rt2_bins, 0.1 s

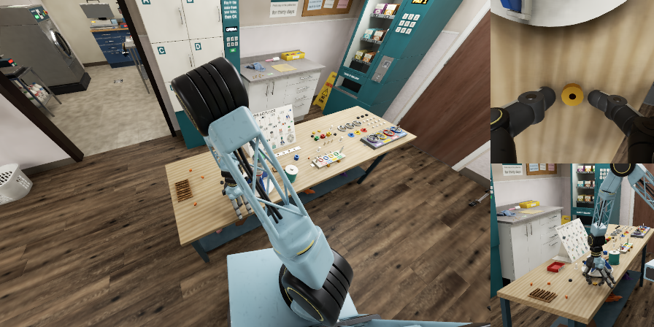R 515 183 22, 0 0 -100, -89 -45 0, 39, tips 0 -33 175, 30 113 166, 0 30 177, -30 110 169. Base. Camera 18 192 876, 67 -10 -73, -14 -99 0

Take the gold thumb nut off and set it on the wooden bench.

0 128 128 129 128 128 128 158 128 127 128 128 130 127 128 128 128 128 128 128 128 128 128
